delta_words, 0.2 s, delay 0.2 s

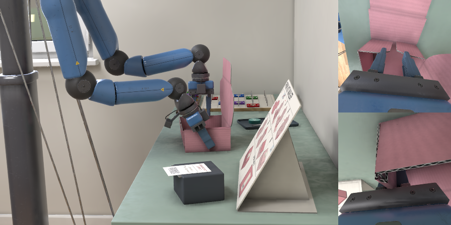R 121 488 1837, 49 87 2, -2 -1 100, 14. L 108 430 2068, 0 100 -7, 100 0 -1, 42. Base. Camera 517, -1 20 98, 100 4 0

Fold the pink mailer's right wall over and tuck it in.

R right 1 down 3 away 1 tipright 1 open 18 L right 1 down 6 away 1 tipaway 0 open 1
